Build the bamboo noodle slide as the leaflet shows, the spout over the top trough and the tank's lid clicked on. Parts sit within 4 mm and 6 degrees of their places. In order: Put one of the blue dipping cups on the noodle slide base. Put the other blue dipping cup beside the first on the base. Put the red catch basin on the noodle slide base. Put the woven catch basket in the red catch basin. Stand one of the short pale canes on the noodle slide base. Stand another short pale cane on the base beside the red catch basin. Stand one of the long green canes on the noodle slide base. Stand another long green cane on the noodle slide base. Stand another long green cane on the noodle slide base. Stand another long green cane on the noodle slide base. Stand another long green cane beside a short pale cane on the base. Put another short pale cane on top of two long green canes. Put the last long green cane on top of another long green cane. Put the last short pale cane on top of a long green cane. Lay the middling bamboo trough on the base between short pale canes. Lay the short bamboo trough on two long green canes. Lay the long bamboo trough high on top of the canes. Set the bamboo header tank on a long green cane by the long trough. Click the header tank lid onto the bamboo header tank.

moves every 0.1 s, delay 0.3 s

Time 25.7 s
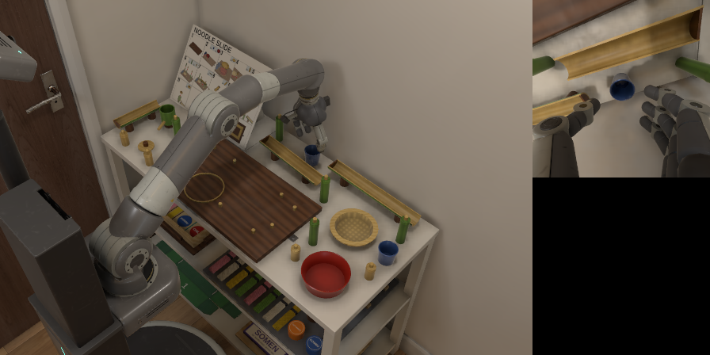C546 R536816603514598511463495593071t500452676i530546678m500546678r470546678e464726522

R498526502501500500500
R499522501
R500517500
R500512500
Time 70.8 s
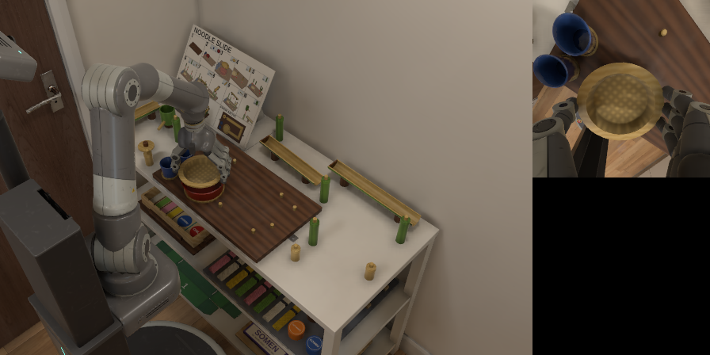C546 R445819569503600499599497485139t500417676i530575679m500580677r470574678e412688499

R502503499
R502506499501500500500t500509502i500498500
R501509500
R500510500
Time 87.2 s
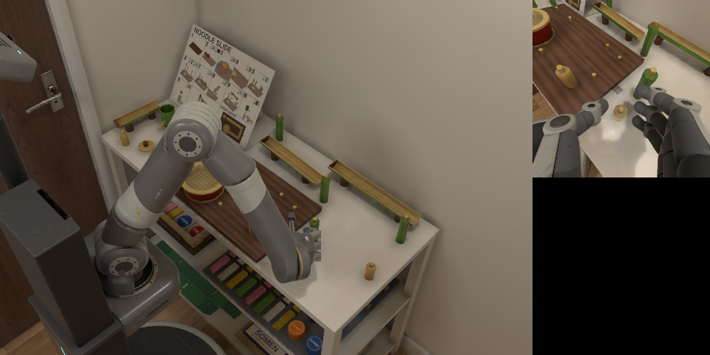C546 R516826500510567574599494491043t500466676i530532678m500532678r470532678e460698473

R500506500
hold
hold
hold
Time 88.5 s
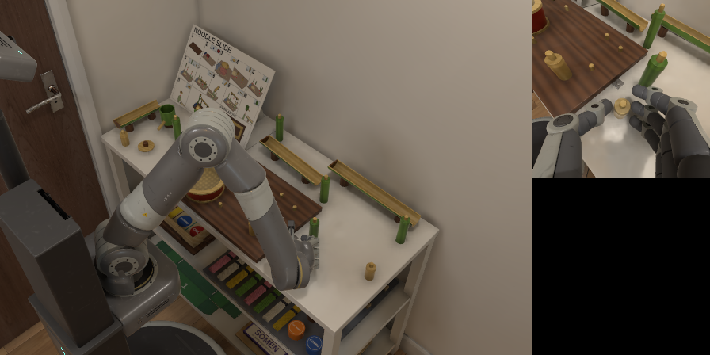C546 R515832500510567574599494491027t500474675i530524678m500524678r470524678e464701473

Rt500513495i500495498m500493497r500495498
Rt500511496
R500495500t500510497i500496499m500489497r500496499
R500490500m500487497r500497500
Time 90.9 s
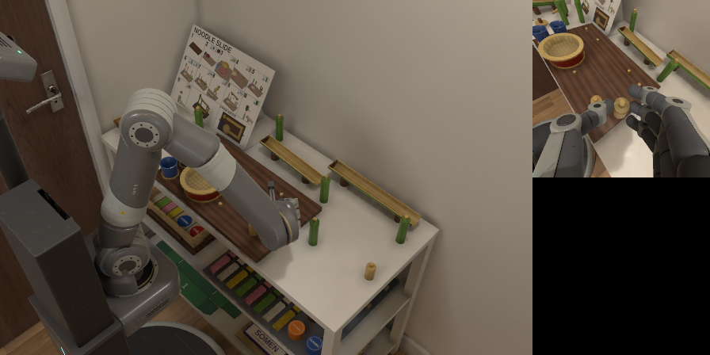C546 R497806516498567574599494509024t500477676i530519678m500524679r470520678e433685470

R460499533500489500500t500502499r500501500
R460502533500489500500
R461506533501489500500
R466512529501490501500
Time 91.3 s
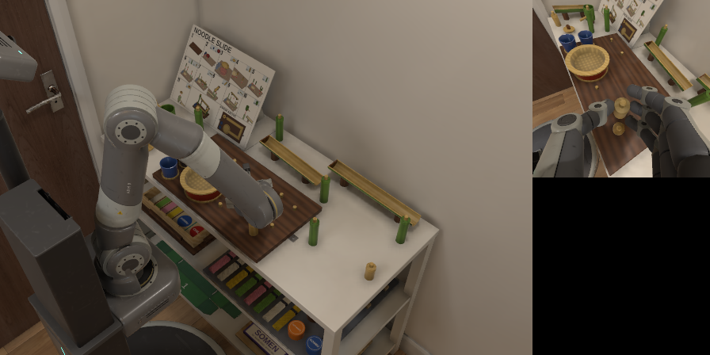C546 R481805529487567573597494523023t500477676i530518677m500524679r470519677e427684471

R472519523500492501500t500505499m500494498
R483525515500495500500i500499500m500493498r500499500
R492528507
R498524501
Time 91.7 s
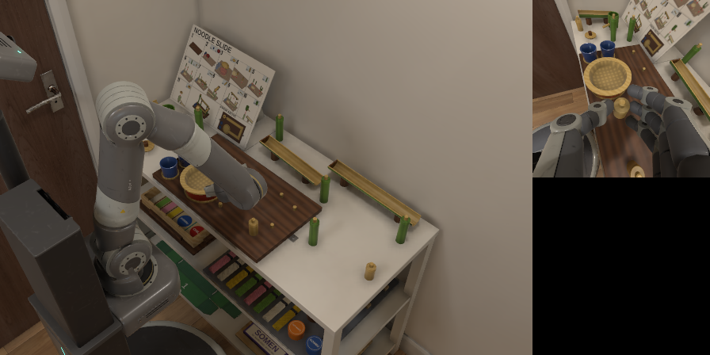C546 R464808543475567570592494538024t500476676i530518677m500523679r470519678e425684474

R500516499m500494499
R500508499t500504499i500501501r500501500
Rt500503499m500494498
Rt500502499m500494498
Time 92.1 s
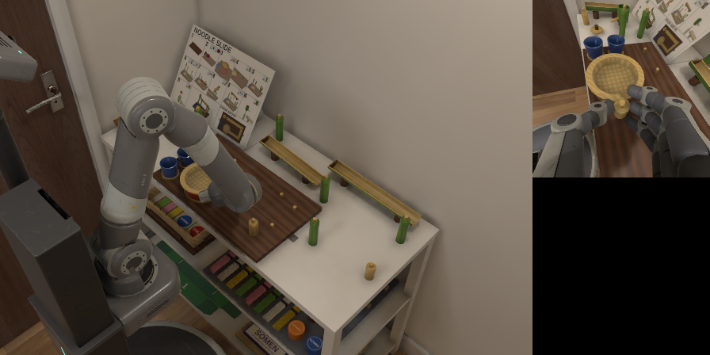C546 R460820548472567569590494543023t500477676i530518677m500523679r470519677e435688482

Ri500501500m500495498r500501500
Rt500501500
Rt500502500
Rt500504499i500499500m500494499
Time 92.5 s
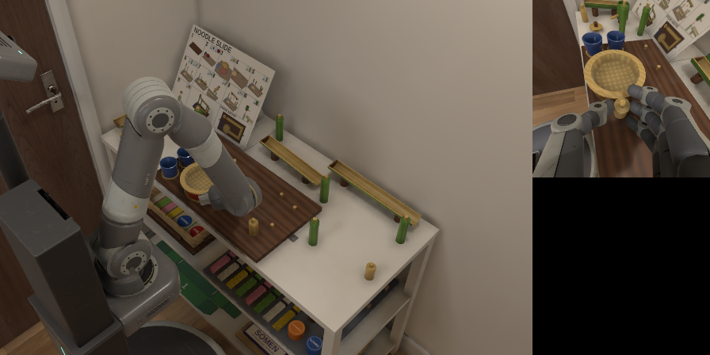C546 R460821548472567569590494542024t500476676i530519678m500523679r470519678e436688483

R501502500500500501500r500499500
R502504499m500495499
R502506499500500501500
R500506499t500503499i500501500r500501500
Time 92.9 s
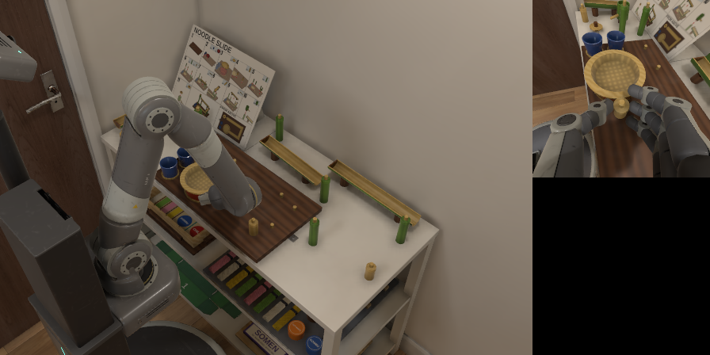C546 R460821548472567569590494542024t500476676i530519678m500523679r470520678e436688483

R500507500t500502499m500496498
R500507500
R500507500m500496499
R500507500t500504499m500495499
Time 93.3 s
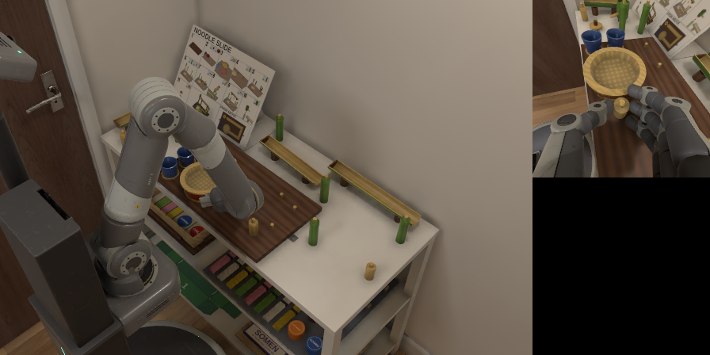C546 R460824547471566569591495542024t500476676i530518678m500523679r470519678e439689484

Rt500505499i500499500m500494499r500499500
R500501500m500494498
hold
hold
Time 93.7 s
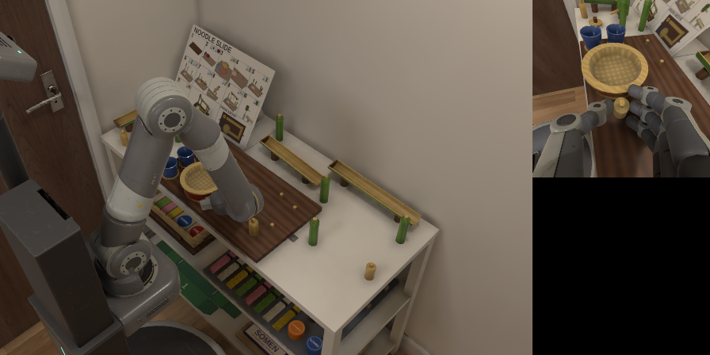C546 R460827547471566569591496542024t500476676i530519678m500523679r470520678e442691486

R500499500t500503499m500496499
Rt500501500m500499500
R500499500t500499500i500501500m500501500r500501500
R500497500t500498500i500503500m500502500r500503500
R500493500t500496500i500504500m500503500r500504500
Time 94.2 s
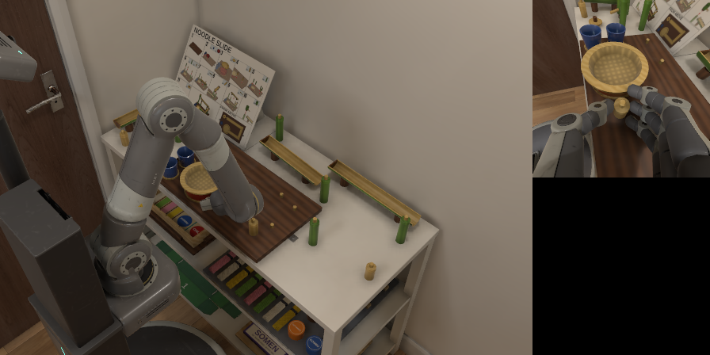C546 R460827547471566569591495542024t500476676i530518678m500523679r470519678e442691486

R501487499t500495500i500505500m500504500r500505500
R506480497498501499500t500491500i500511500m500507499r500510500
R514474495496502498500
R525474490493504496500
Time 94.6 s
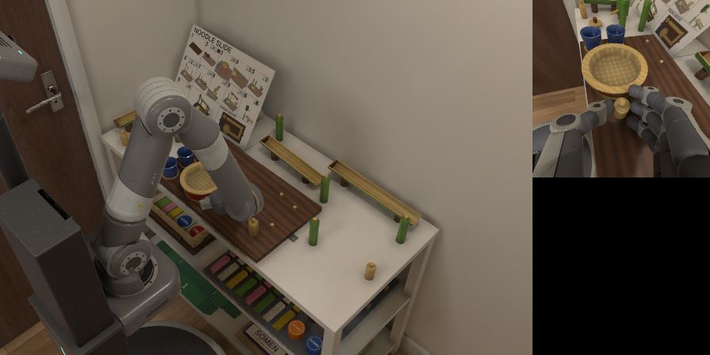C546 R460825547471566569591495542028t500474676i530521678m500526679r470522678e440690485

R535478485489506494500m500501500
R540483483487506494500
R542488482486507494500i500501500
R544491482485507494500
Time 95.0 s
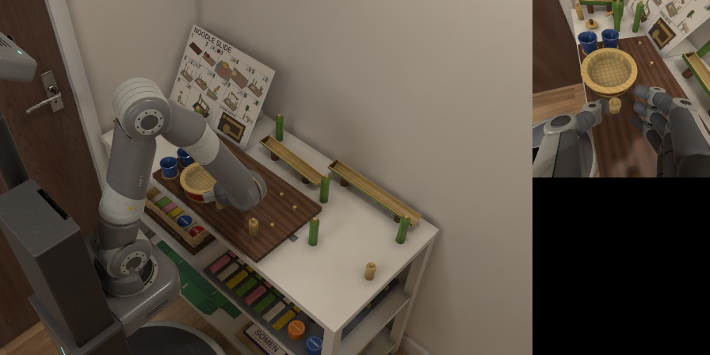C546 R466816544476571566592495539042t500466676i530531678m500532678r470531678e430685478

R545492482485507493500
R545493482485507494500
R545494482485507494500
R545494482484507495500
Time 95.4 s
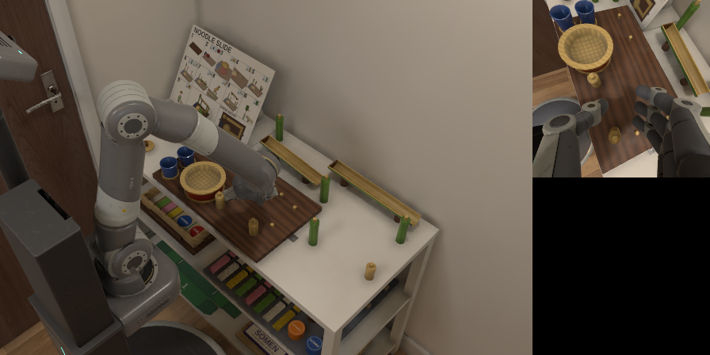C546 R485810536488585551595494531043t500466676i530532678m500532678r470531678e425684474

R544494482484507495500
R544496483484507495500e514507522
R543497483485507496500
R538500486486506497500
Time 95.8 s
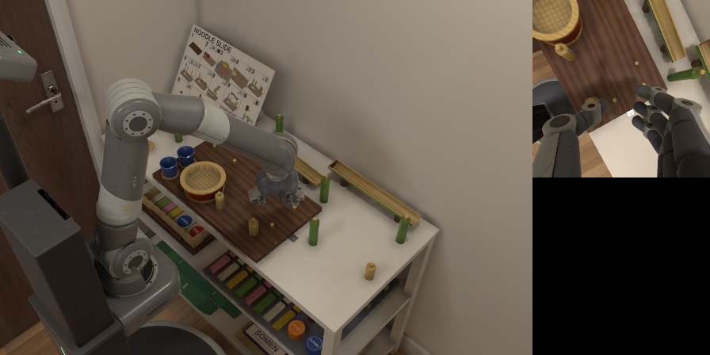C546 R507806526501596529598493521043t500466676i530532678m500532678r470532678e429685479

R532503487488505497500
R522507491492503498500
R513509495495502499500
R506506497
